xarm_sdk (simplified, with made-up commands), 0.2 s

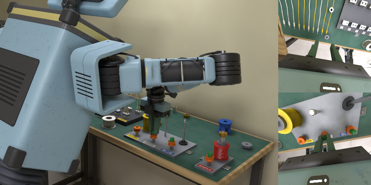R 362 -176 61, 0 0 -100, 2 -100 0, 15. L 360 365 161, -1 0 -100, 0 -100 0, 39. Base. Camera -593 -968 605, 70 64 -30, 68 -73 3
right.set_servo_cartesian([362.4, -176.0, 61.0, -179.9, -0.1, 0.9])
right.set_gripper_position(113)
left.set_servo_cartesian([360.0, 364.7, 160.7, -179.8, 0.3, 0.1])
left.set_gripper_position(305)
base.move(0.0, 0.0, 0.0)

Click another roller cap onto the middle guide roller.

right.set_servo_cartesian([362.4, -176.0, 57.9, -179.9, -0.1, 0.9])
right.set_gripper_position(0)
left.set_servo_cartesian([360.0, 364.7, 160.6, -179.8, 0.2, 0.1])
base.move(-0.2, -0.1, 0.0)
